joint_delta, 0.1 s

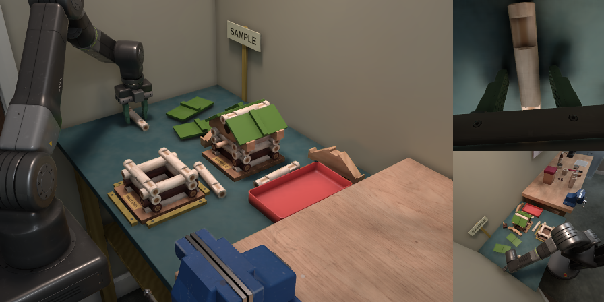R joints -45 55 67 3 55 -40, 531 399 17, 1 7 -100, 99 -10 0, 49. Torso joints 447. Base. Camera -93 -884 743, 52 67 -52, 79 -62 -1

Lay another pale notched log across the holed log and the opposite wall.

R500500500500501500460 B500500500
